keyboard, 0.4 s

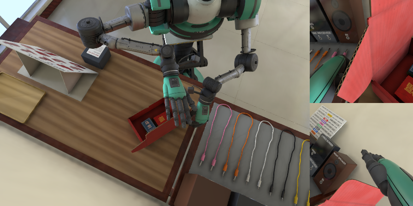R 113 674 204, 10 78 -62, 12 -63 -77, 28, tips 55 104 74, 26 141 100, 4 153 102, -17 144 97, -40 123 85. L 190 890 223, -41 91 -7, -16 0 99, 0, tips 15 -44 123, 22 -51 126, 4 -50 125, -13 -51 121, -28 -52 109. Base. Camera 975, 3 94 34, 100 -3 0

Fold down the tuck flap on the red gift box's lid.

R> a4 f12 w16 i15 j3
